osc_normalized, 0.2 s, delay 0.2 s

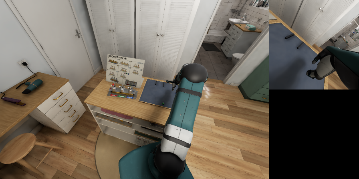R 560 -397 94, 0 0 -100, 79 -62 0, 15, tips 16 25 125, 15 68 125, 6 43 74. Base. Head -16 46. Camera -8 150 775, 68 -19 -71, -28 -96 0

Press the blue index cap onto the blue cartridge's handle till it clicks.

[-0.016, -0.085, -0.010, -0.007, 0.007, -0.024, 0.67, 0.000, 0.000, 0.000, 0.000, 0.000, 0.000, 0.000, 0.000, 0.000, 0.000, 0.000, 0.000, 0.000, 0.000]
